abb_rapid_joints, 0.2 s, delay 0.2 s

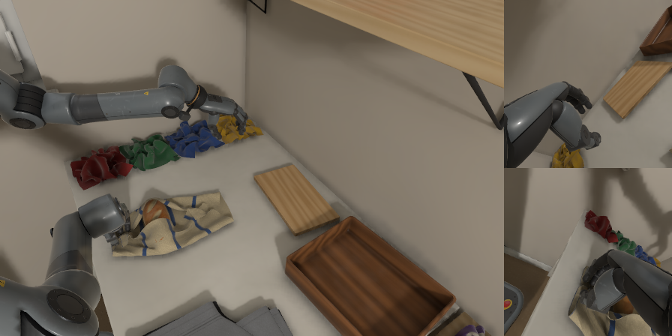R joints 40 25 -97 97 27 -30 16, 315 123 15, 1 1 -100, 7 100 1, 18, tips 18 33 121, 25 65 123, 6 70 123, -15 69 121. L joints 19 25 -19 86 11 -50 17, 680 259 175, 22 7 -97, -97 14 -21, 49, tips 17 -14 123, 27 -79 124, 6 -80 124, -16 -80 121. Torso joints 794. Camera 405 -538 740, 31 70 -64, 92 -38 3
T_ROB_R: MoveAbsJ [40.3,25.4,-96.8,96.6,27.1,-30.4,15.9], vmax, fine, tool0;
T_ROB_R: g_MoveTo 17.9;
T_ROB_R: Set_thumb [17.7,33.4,120.8];
T_ROB_R: Set_index [25.2,65.3,122.9];
T_ROB_R: Set_middle [5.6,70.4,123.2];
T_ROB_R: Set_ring [-14.5,68.8,120.8];
T_ROB_L: MoveAbsJ [18.7,25.0,-18.5,86.4,11.4,-49.6,17.1], vmax, fine, tool0;
T_ROB_L: g_MoveTo 49.0;
T_ROB_L: Set_thumb [16.6,-14.1,123.1];
T_ROB_L: Set_index [26.5,-79.3,124.3];
T_ROB_L: Set_middle [5.6,-80.0,124.5];
T_ROB_L: Set_ring [-15.5,-79.9,120.9];
Set_torso [793.7];

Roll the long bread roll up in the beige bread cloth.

T_ROB_R: MoveAbsJ [40.0,25.5,-96.9,96.0,27.3,-29.3,15.6], vmax, fine, tool0;
T_ROB_R: g_MoveTo 5.2;
T_ROB_R: Set_thumb [17.7,40.3,119.4];
T_ROB_R: Set_index [25.0,58.6,122.1];
T_ROB_R: Set_middle [5.6,63.4,123.0];
T_ROB_R: Set_ring [-14.3,62.1,120.8];
T_ROB_L: MoveAbsJ [18.7,25.0,-18.6,86.4,11.4,-49.6,17.1], vmax, fine, tool0;
T_ROB_L: g_MoveTo 49.4;
T_ROB_L: Set_thumb [16.7,-14.0,123.1];
T_ROB_L: Set_index [26.8,-79.4,124.3];
T_ROB_L: Set_middle [5.6,-80.0,124.4];
T_ROB_L: Set_ring [-15.8,-79.6,120.9];
